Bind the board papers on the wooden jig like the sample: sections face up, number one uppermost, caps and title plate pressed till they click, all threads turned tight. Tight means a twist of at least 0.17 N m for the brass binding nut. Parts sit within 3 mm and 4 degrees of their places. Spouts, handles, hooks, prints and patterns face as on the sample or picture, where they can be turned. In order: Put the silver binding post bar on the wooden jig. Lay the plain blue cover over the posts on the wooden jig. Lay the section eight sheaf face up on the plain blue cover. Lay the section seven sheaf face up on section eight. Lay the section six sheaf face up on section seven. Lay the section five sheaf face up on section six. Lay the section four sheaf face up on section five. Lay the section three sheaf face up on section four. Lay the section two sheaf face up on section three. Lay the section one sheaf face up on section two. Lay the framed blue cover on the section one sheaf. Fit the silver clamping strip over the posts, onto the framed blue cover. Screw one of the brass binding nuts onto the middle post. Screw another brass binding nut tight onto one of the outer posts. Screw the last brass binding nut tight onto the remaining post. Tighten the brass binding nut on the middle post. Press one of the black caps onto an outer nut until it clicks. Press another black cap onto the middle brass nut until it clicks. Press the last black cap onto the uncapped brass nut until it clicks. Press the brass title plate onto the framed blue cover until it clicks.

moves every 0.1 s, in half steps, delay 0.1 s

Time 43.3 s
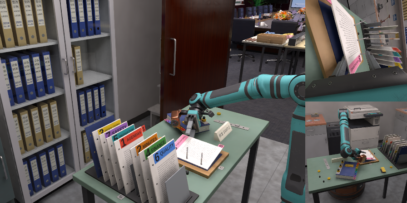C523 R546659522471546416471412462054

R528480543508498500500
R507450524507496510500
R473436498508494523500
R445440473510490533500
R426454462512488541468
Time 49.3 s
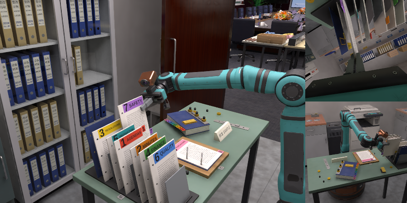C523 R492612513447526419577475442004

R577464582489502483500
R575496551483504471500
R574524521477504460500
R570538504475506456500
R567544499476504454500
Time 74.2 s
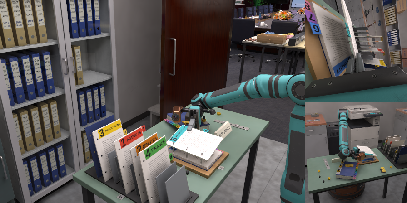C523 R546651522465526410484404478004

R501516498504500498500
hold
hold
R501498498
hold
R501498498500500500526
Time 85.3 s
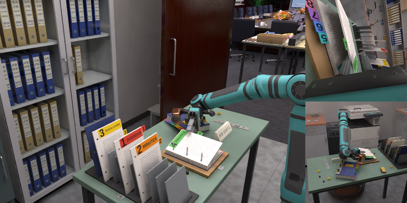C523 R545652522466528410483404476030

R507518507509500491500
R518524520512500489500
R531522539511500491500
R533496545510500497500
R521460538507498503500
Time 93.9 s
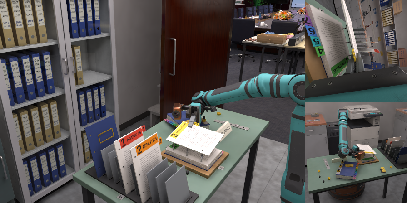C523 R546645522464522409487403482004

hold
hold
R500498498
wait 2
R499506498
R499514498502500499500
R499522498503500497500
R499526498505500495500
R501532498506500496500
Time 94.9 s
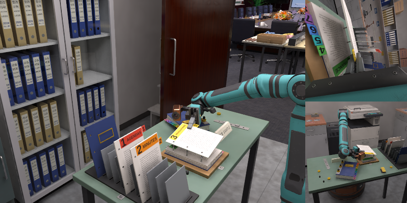C523 R546648522465523409485403481004

R499536497506500496500
R502530496
hold
hold
hold
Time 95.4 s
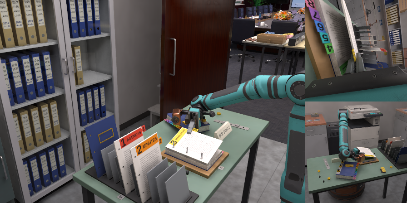C523 R546653522465526410484404478004

hold
R499498497500500500526
hold
hold
hold
R502500501504500498516
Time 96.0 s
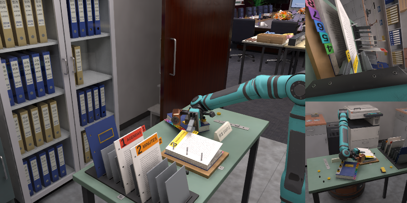C523 R545653522465526410484404478030

R505508503510500492500
R512512514513500489500
R525512531514500490500
R538506550512500494500
R547498560
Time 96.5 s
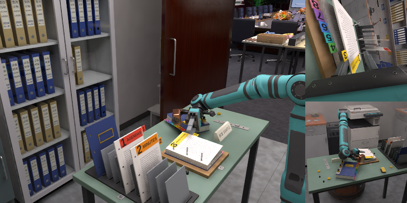C523 R547655525467534412479406472046

R540478549504498501500
R520450520506498508500
R494438483509496519500
R472442452514494531500
R459458431517492540476
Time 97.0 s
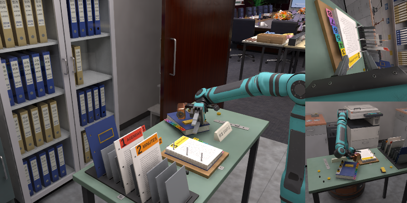C523 R552649530466537413484407467046

R451470425518490542500
R450474420518490544500
R449474420518490546500
R448476419518492546500
R450474419518492548500
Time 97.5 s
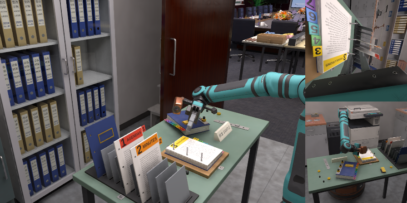C523 R542643516461537415513411456022

R451474420519492547500
R451474420519492547500
R449474421519492546500
R449474420518492545500
R449474420519492546500
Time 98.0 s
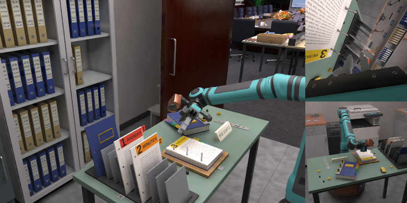C523 R532638500455534417542427447022

R450474420519492548500
R451474420519492548500
R450474421518490546500
R450474420519490545500
R453474421518492545500
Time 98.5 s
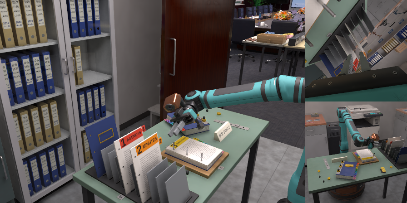C523 R521633484450530419565451442022

R458476430515492542500
R466480443512494534500
R477486460508496523500
R489492479505498513500
R497494490
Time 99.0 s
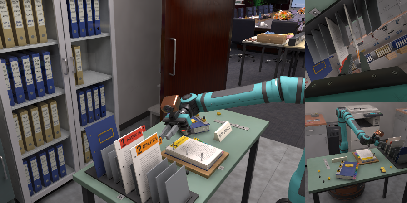C523 R514630472447525419577474442022

R501496497
hold
hold
R492502484
R482508469
R471512450
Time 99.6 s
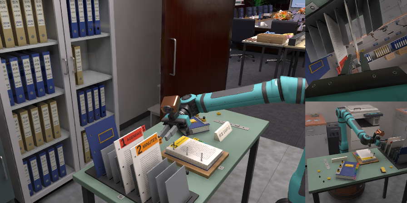C523 R513630471447525419578476442022

R467514443
R468514445
R472512453
R482508469500502500500
hold
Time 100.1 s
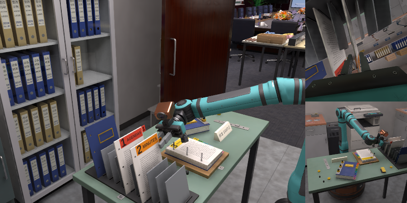C523 R506633461447525419578476442022

hold
R504496498500500500478
hold
hold
hold
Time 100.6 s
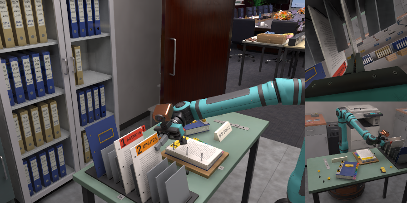C523 R505633459447525419577475442004

R504494503
R508478516
R517460534
R534440563
R551432588
R565426606
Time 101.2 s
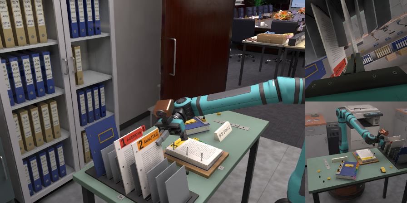C523 R508628465447525419577475442004

R569426613
R571426614
R570426615
R571428614499500498500
R571436612497500495500
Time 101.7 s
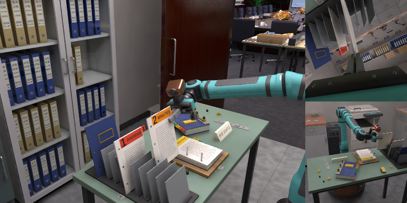C523 R521614488447525419577475442004

R562464594491502482500
R548498572483504471500
R535524550477504460500
R528538537475506457500
R525544530476506454500
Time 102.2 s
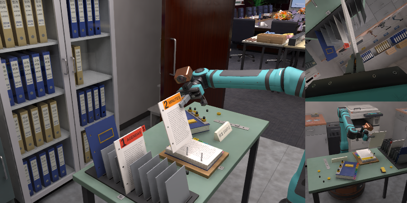C523 R531610504449526418571458443004

R526544527475506454500
R524546528475506454500
R525546527474504455500
R523546528476506454500
R525544527475506454500
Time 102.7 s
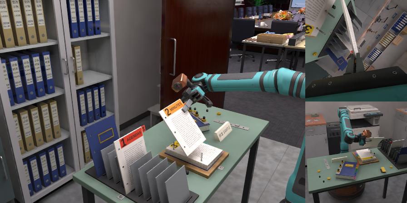C523 R536620510455527415551430450004

R523544526475506454500
R524544527474504455500
R523544528476504456500
R525544527476504456500
R522544526477506455500
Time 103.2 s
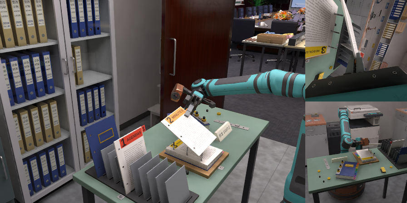C523 R540629516460526412524410463004

R524544527474506454500
R524544527477506455500
R523548525476504456500
R517552520483504467500
R511554512488502479500
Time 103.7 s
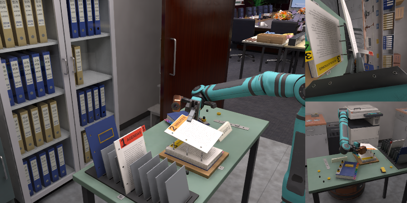C523 R545638521464523410493403478004

R506540504495502489500
R503522499
R503506499
hold
hold
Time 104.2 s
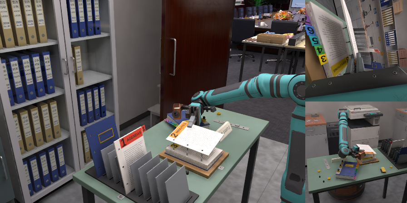C523 R546645522464522409486403482004

R501506498
R501514498501500498500
R501520496
R501524498503500497500
R501528498506498495500
R501530498508498496500
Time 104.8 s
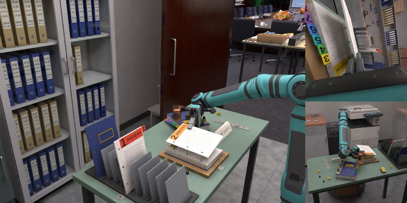C523 R546648522465523409485403481004

R501524498
hold
hold
R501500498
hold
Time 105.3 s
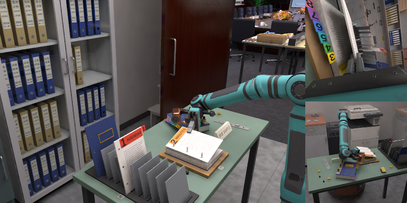C523 R545652522465527410484404478004

hold
R501498498500500500526
hold
hold
hold
R504502500504500498516
